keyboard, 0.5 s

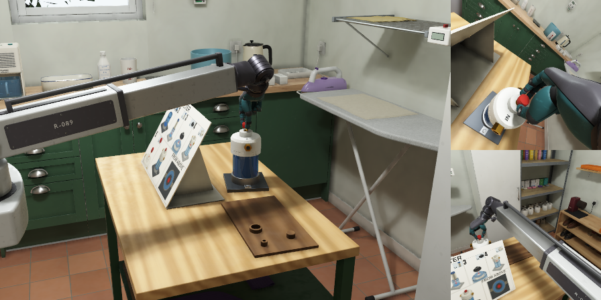R 68 470 1541, 0 100 1, -16 -1 99, 19, tips 15 30 122, 24 64 122, 6 64 122, -8 28 64, -17 31 56. Base. Camera 690, 0 34 94, 100 0 0

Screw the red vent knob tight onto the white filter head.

> a1 f2 x15
